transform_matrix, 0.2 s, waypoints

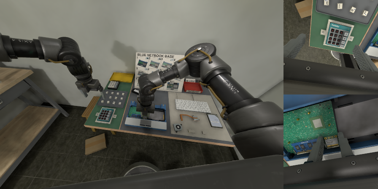R 458 -69 21, 0 0 -100, -25 -97 0, 33. L 546 238 165, 0 0 -100, -24 -97 0, 110. Base. Camera 129 -9 609, 67 -7 -74, -11 -99 0
right matrix: 0.969 -0.248 -0.002 0.458 -0.248 -0.969 0.003 -0.069 -0.003 -0.003 -1.000 0.021; gripper: 0.033
left matrix: 0.972 -0.236 -0.004 0.546 -0.236 -0.972 0.002 0.238 -0.004 -0.001 -1.000 0.165; gripper: 0.110
base: 0.000 0.000 0.000

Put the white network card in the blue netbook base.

right matrix: 0.969 -0.247 0.000 0.458 -0.247 -0.969 0.005 -0.069 -0.001 -0.005 -1.000 0.031; gripper: 0.034
left matrix: 0.972 -0.236 -0.004 0.545 -0.236 -0.972 0.002 0.239 -0.004 -0.001 -1.000 0.166
base: 0.001 0.000 0.001
